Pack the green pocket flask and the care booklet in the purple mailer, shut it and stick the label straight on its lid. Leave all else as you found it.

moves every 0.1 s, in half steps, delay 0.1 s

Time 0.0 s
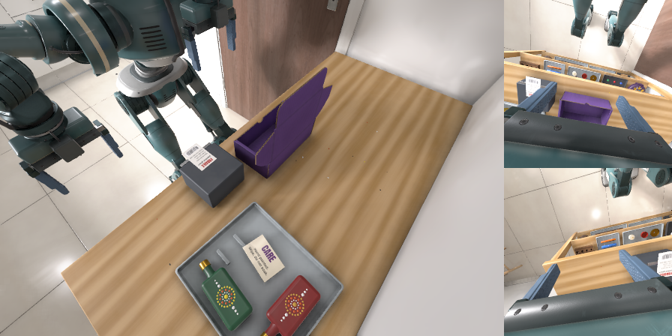C555 R415601316501600499566500575110e344548342 L475581389500600500566500575110e518538450

hold
R499500498
R494502492498502499500
R487508481497506497500
R479514471495510494500
R475522463496514493500
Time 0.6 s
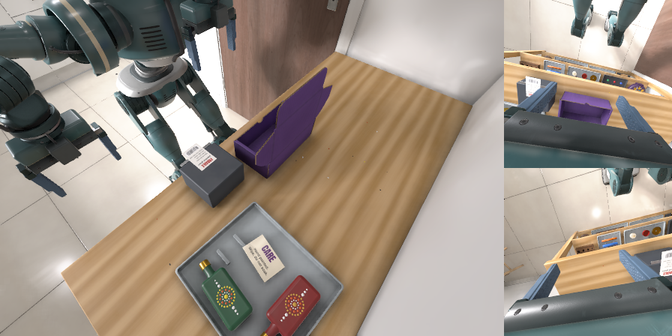C555 R413602313502600498568500573110e341552342 L475581389500600500566500575110e518538450

R477530460494516492500
R483538458494514492500e483578493
R494544458494512492500e495584488
R509548463494510492500e509582484
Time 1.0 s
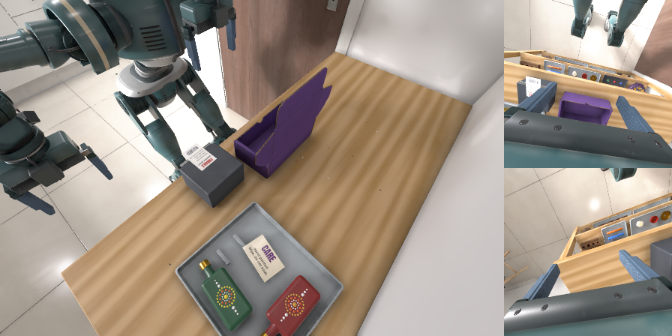C555 R409609304508599493576498566110e338569341 L475581389500600500566500575110e518538450

R524548469495506494500e520584481
R535546475495504496500e533576479
R548538479493500496500e542568479
R553528484492498498500e544554480
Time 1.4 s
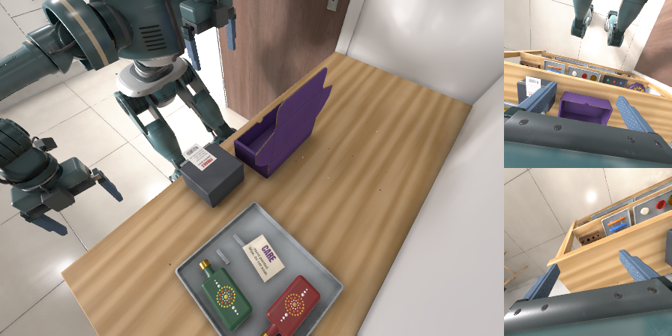C555 R413618298512599490578497562110e342582337 L475581389500600500566500575110e518538450

R549518490492498500500e543538481
R542510494494498500500e536526486
R530506496496498499500
R515502498
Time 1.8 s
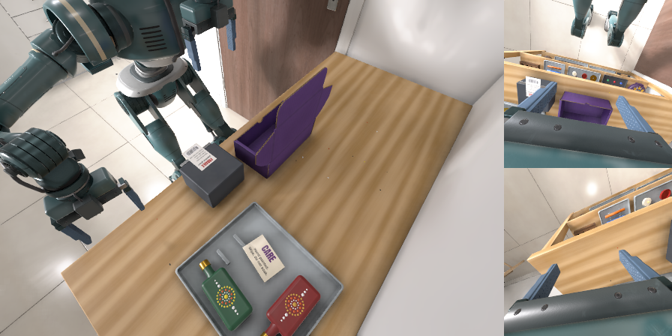C555 R424623295513598485577500563110e351591333 L475581389500600500566500575110e518538450

R504502499498500499500
hold
R498500499
hold
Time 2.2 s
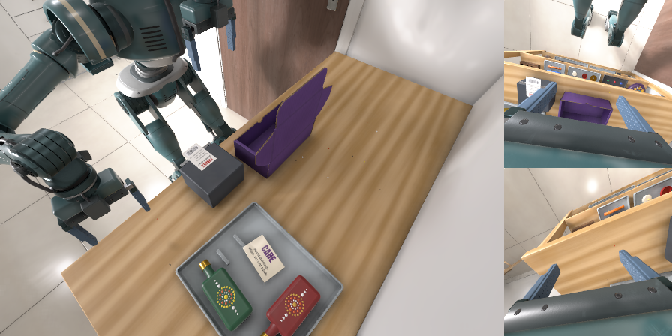C555 R426623295513598484577500564110e353593333 L475581389500600500566500575110e518538450

L498500501
L492500506
L483500516
L472500525
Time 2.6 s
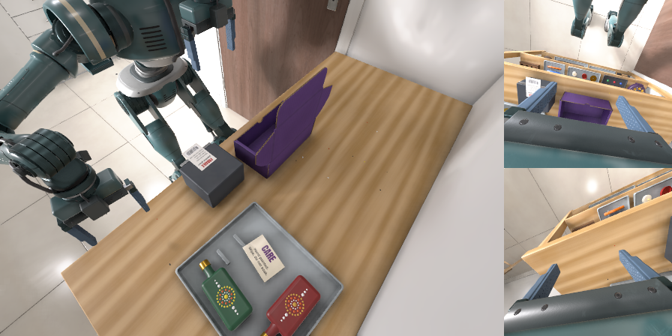C555 R426623295513598484577500564110e353592333 L474581389500600500567500575110e518538450

L464500531
L461500532
L466498530
L477498520
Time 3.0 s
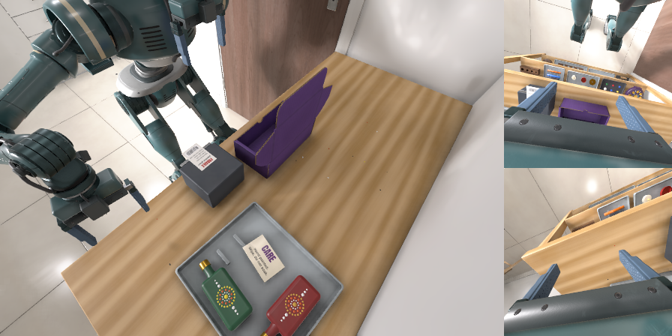C555 R425623295513598484577500564110e353592333 L467581396500600500566500575110e518536451

L486500511
L494500505
hold
hold
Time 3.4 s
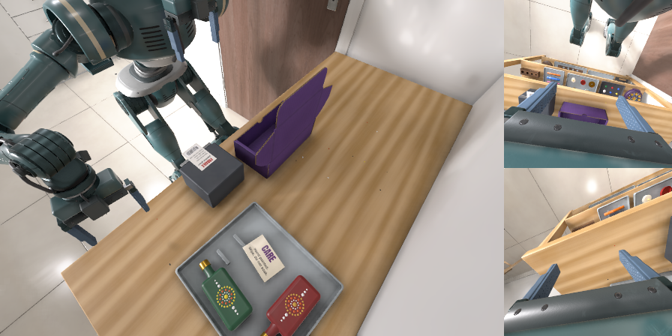C555 R426623295513598484577500564110e353592333 L463581399500600500566500575110e517535451

hold
B503502500
B514507500
B528513500
R504502499 B538518501
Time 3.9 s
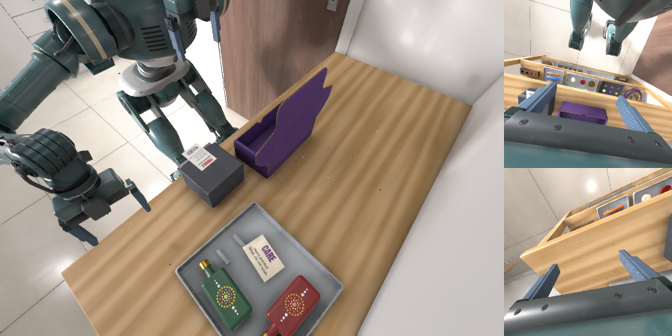C555 R429623294514598484577500564110e359592331 L467581398500600500566500575110e524535449

B539519501
B532516500
B518509500
L496500501
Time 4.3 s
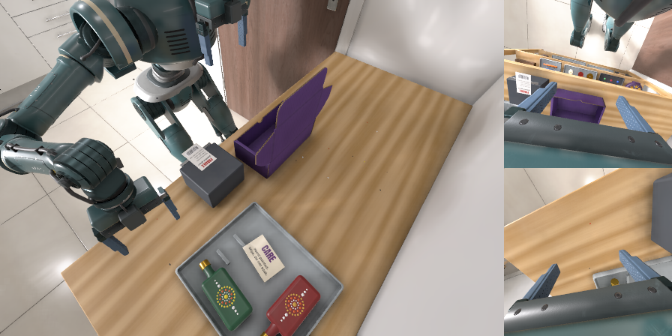C555 R447623289513598484577500564110e374593327 L485581393500600500566500575110e539535446

hold
hold
hold
hold
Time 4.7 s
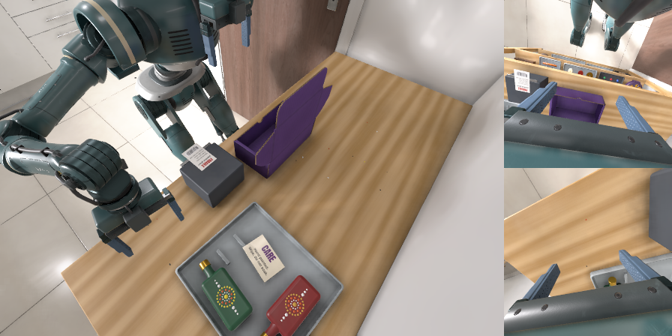C555 R446623290513598484577500564110e374592327 L484581393500600500566500575110e538535446

hold
R508500494500500500460
R519500487500500500460
R537502473500500500460
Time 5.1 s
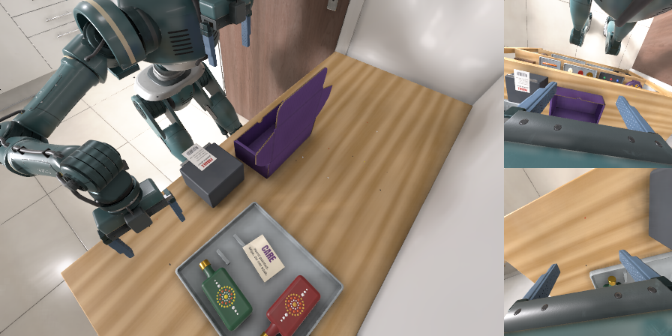C555 R448623289513598484577500564106e375593327 L484581393500600500566500575110e538535446

R553502462500500500464
R568502453
R576502447
R581502445
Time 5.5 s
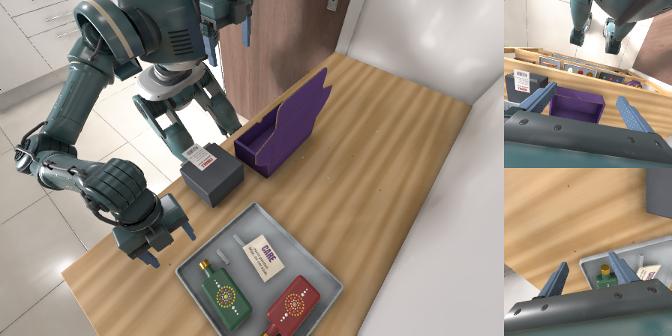C555 R460623280513598485577500564070e389598323 L484581393500600500566500575110e538535446

R579502444
R572502448
R559502457
R543500469
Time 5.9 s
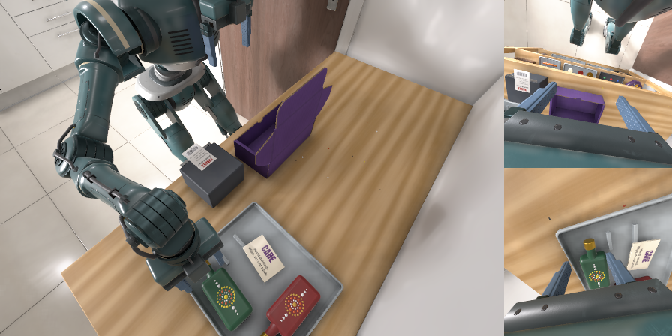C555 R476624269513598485577499564065e412597321 L484581393500600500566500575110e538535446

R525500480
R511500491
hold
R500500500498500499500
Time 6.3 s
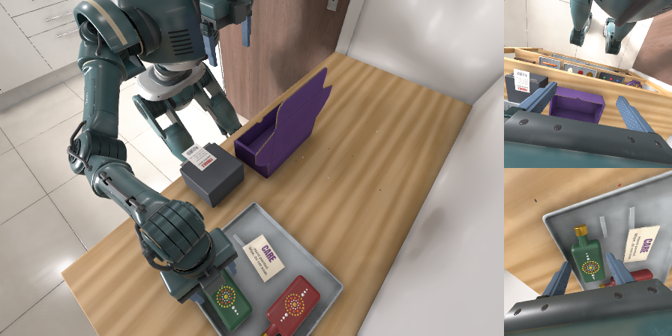C555 R481624265513598485577500564065e420594321 L484581393500600500566500575110e538535446

hold
hold
R499506498
R501512498500502500500
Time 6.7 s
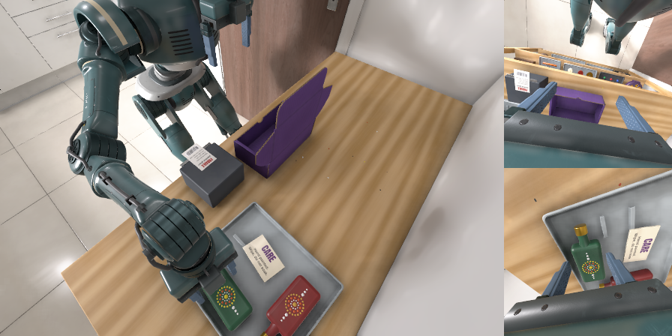C555 R481624265513598484577500564065e420594321 L484581393500600500566500575110e538535446

R500522500
R500530500
R500530500
R500526500
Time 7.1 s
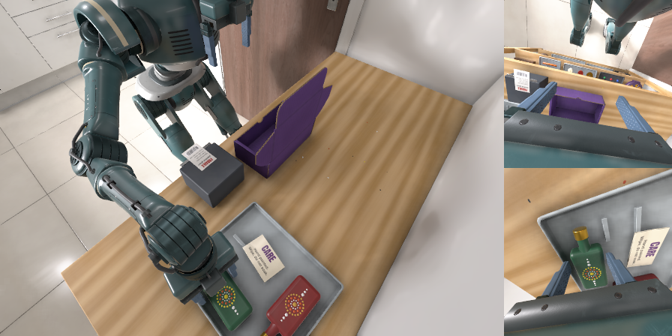C555 R481630265513598484577500563065e419597322 L484581393500600500566500575110e538535446

R500518500
R500510500
hold
hold
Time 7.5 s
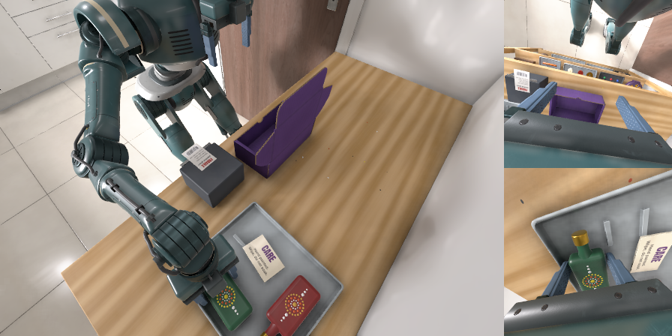C555 R481633265513598484577500563065e419598322 L484581393500600500566500575110e538535446

hold
R500500500500500500481
hold
hold
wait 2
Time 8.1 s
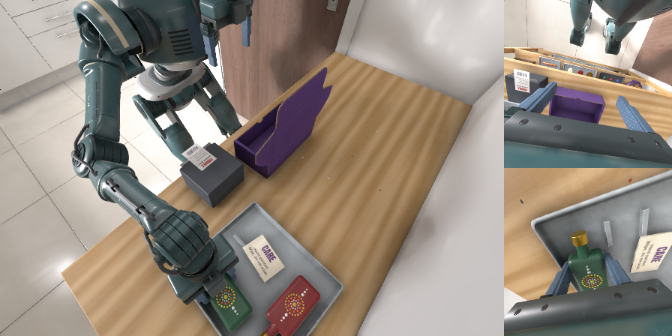C555 R481632265513598484577500563058e419598322 L484581393500600500566500575110e538535446

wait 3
R500494500
R499488502
R499474512500496500500
R495464525500490500500
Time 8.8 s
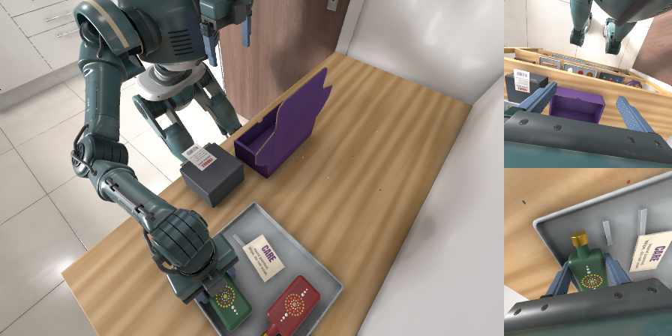C555 R481631266513598484577500564058e419598322 L484581393500600500566500575110e538535446

R490456547501480502500
R488454567501472502500
R486454581501468502500e457498496
R485454587503466503500e454486495
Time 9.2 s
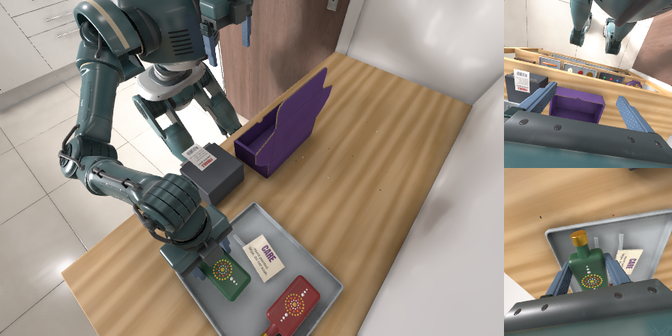C555 R479621277514598486566501575058e413598321 L484581393500600500566500575110e538535446

R483454591503464503500e452470492
R483454591503464503500e450458492
R483456591503464503500e459450492
R484458589503464503500e466450494
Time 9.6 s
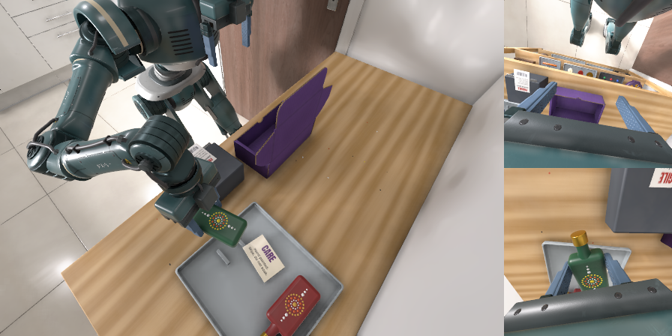C555 R475612297515598491543502590058e403592320 L484581393500600500566500575110e538535446

R490462585503464503500e474456496
R496468582504464501500e484460497
R504476578504464501500
R507482575504464501500e505484497
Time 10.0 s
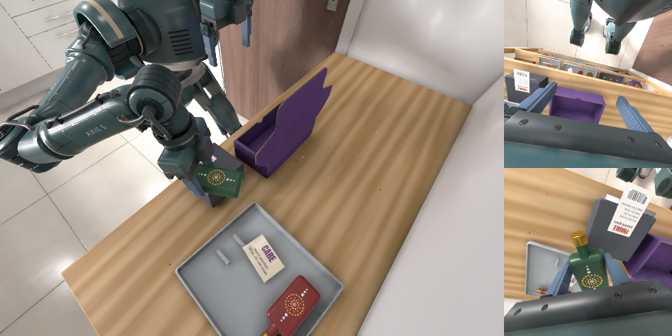C555 R474604315515599496517501598058e397582319 L484581393500600500566500575110e538535446

R511486574502462499500e513484498
R512486572502464499500e513484498
R515488569502464499500e526494497
R519492568502464499500e528488498
